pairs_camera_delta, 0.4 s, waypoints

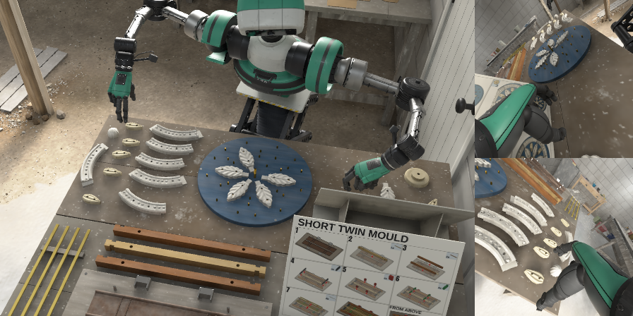R -388 -176 1813, -1 68 73, -17 72 -67, 96, tips 15 -12 123, 23 106 124, 6 106 125, -10 40 66, -21 39 60. L 392 89 1620, -2 68 73, 100 1 3, 58, tips 15 -10 124, 24 -83 125, 6 -83 125, -10 -40 66, -21 -39 60. Base. Camera 1309, 1 -68 -73

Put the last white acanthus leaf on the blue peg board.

R: position x=+0 y=+0 z=+0 thumb thumb_x=+0 thumb_y=+0 thumb_z=+0 index index_x=-1 index_y=+0 index_z=+0 middle middle_x=-1 middle_y=+0 middle_z=+0 ring ring_x=+0 ring_y=+0 ring_z=+0 little little_x=+1 little_y=-1 little_z=+0 | L: position x=+101 y=+9 z=+13 rotation rx=+0.1 ry=+4.5 rz=+3.7 grip=+1 thumb thumb_x=+0 thumb_y=+0 thumb_z=+0 ring ring_x=+0 ring_y=+0 ring_z=+0 little little_x=+0 little_y=+0 little_z=+0 | base forward=+0 left=+0 turn_left=+0.0
